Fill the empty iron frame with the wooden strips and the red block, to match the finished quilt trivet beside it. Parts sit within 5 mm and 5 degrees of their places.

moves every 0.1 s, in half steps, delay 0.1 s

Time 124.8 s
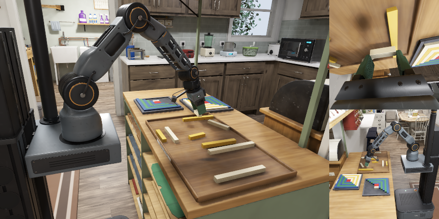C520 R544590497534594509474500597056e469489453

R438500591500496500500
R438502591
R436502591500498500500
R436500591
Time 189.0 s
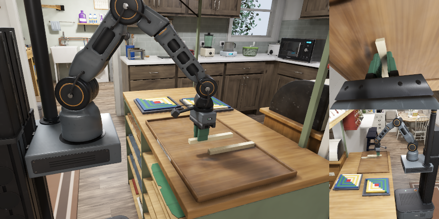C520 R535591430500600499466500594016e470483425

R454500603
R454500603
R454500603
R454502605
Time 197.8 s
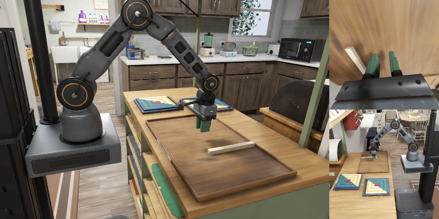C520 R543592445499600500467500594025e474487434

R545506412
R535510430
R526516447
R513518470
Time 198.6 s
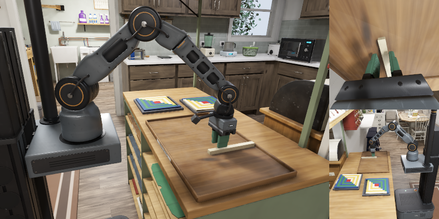C520 R554596426499600500467500594025e483494425

hold
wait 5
R496518499
R496534499
R496530501
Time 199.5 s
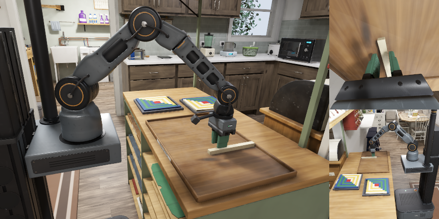C520 R554598426499600500467500594025e483495425

R498512500
hold
hold
R496502499500498498474
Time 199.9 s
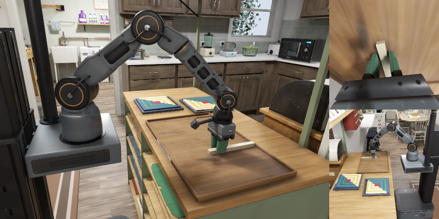C520 R554602426499600500467500594025e485496425

hold
R498500498500500500500
R498500498
hold
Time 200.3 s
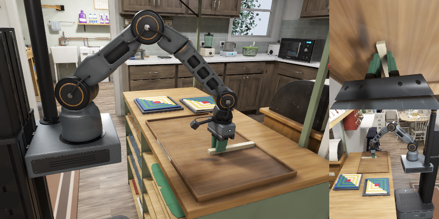C520 R554602426500600499466501594017e484496425

hold
R496498499
R496482501
R495466509500498500500
R489458532500488500500
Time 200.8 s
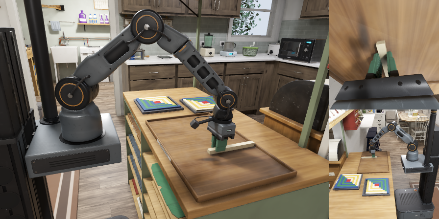C520 R553600426500600499466500594016e484495425

R481462558500478500500
R475472583502470500500
R471482600502466500500
R469492608500466500500
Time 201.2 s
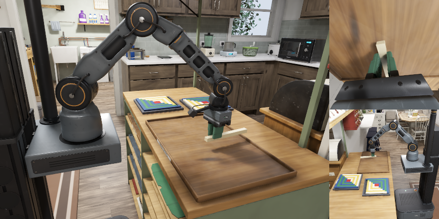C520 R551592437500600499453500588016e479491430

R467498609500468500500
R466502607500468500500
R469502608502466500500
R469502608502466500500
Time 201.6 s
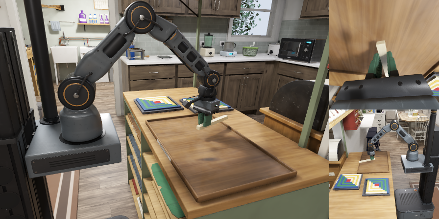C520 R544591461500600499433501574016e475489440

R469500608500466500500
R468500606500466500500
R469500608502466500500
R468500606502468500500
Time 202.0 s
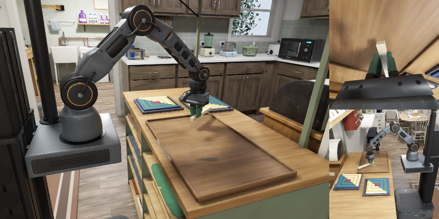C520 R539591485500600499416501554016e473491451

R469500608502468500500
R468502606500466500500
R469502608500466500500
R468500606502468500500
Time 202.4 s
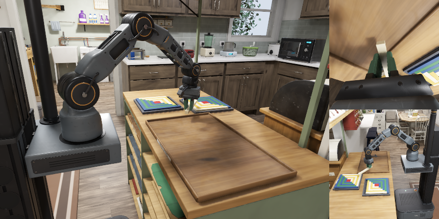C520 R532591508500600499405500532016e472496462

R466500607502466500500
R466500607502466500500
R468502604500468500500
R467502600500468500500
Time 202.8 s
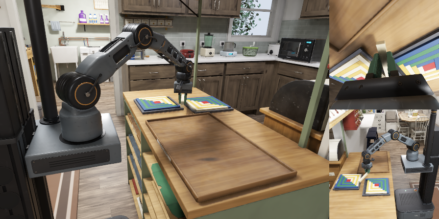C520 R526591532500600499400500507016e470505474

R470506590502466500500
R473512571502466500500
R478516550500468500500
R484518527500472500500
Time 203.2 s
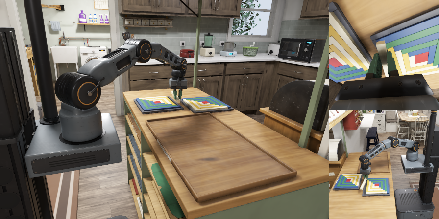C520 R521592552500600499402500482016e469520485

R489518506502478500500
R492512491
hold
R494500491500500500500
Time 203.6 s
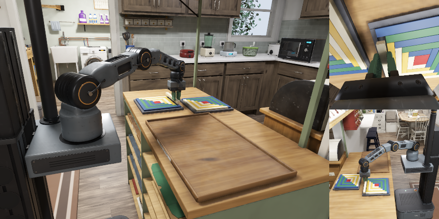C520 R520596557500600499406500467016e469527488

hold
hold
hold
hold
hold
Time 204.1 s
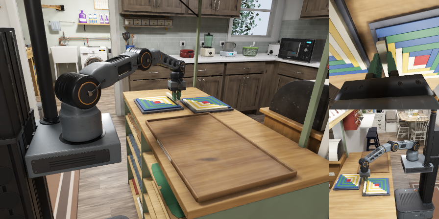C520 R520596557500600499406500467016e469528488

R492500489
hold
hold
hold
R492512491
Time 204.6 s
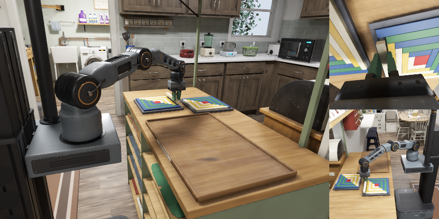C520 R520596557500600499406500467016e469527487

R492524491
R492520487
R489508482
R489502483
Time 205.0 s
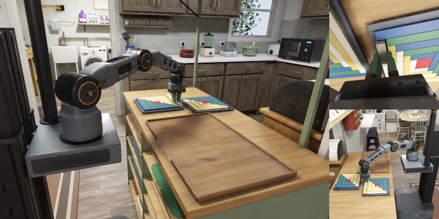C520 R520599556500600499406500467016e469528488

hold
R492506491
R492510491498500500510
R492510491500500500506
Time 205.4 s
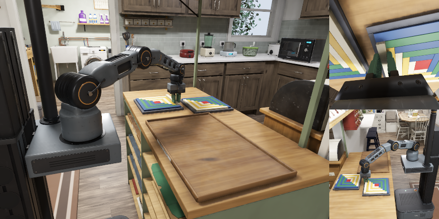C520 R520599556500600500406500467016e469526487

hold
R492502491
hold
hold
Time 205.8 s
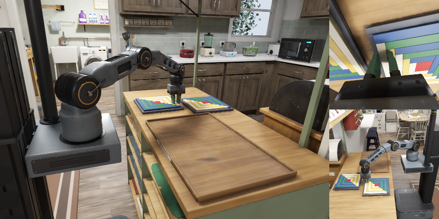C520 R519600555500600500406500467022e469526487

R493500493500500500503
hold
hold
hold
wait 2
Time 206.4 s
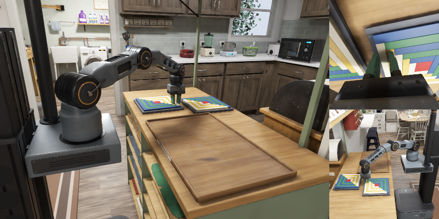C520 R519600555500600499406500467026e469526487

hold
R496480490
R497456484500500500540
R503436469500500500540
R511424452500500500540
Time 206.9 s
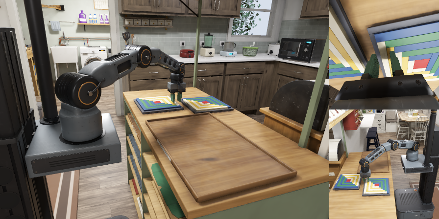C520 R520596555500600499406500467034e469523486

R518420436500500500540
R521426430500500500540
R521438430500500500533
R520450434
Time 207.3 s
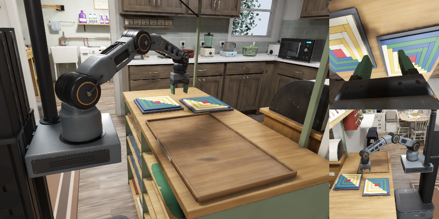C520 R524580543500600500406500467070e468508478

R509474458
R501492484
hold
hold
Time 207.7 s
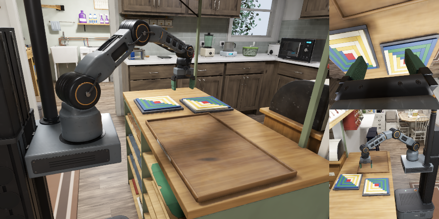C520 R527573534500600500406500467094e468501472

hold
hold
hold
hold
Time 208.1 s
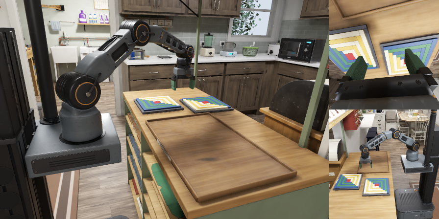C520 R527573534500600500406500467094e468501472

hold
hold
hold
hold
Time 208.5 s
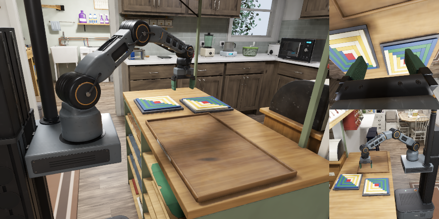C520 R527573534500600500406500467094e468501472

done
